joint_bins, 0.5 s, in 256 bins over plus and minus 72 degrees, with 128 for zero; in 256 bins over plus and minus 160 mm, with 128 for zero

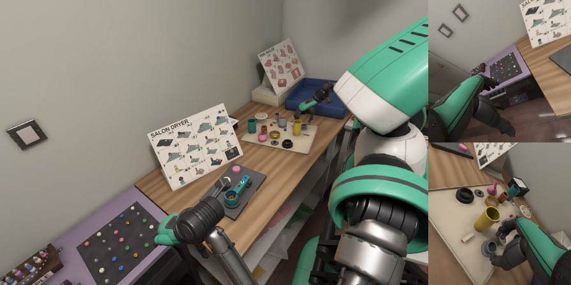R joints 103 110 -108 95 118 -47 -53, 382 -561 59, 0 0 -100, 92 38 0, 42, tips 15 18 124, 24 75 125, 6 76 125, -10 40 67, -21 39 60. L joints 22 62 30 118 67 -101 12, 445 429 278, 0 0 -100, -100 0 0, 96, tips 15 12 123, 21 -106 124, 4 -106 125, -13 -107 122, -28 -104 102. Torso joints 184. Base. Camera 164 602 799, 49 -64 -59, -84 -52 -15

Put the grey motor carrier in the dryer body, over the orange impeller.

128 126 122 126 132 134 123 113 128 128 128 128 128 128 128 128 128 128 128 128 128 128 128 128 128 128 128 128 128 128 255 128 128 128 128 128 128 128 128 128 128 128 128 128 128 128 128 128 128 128
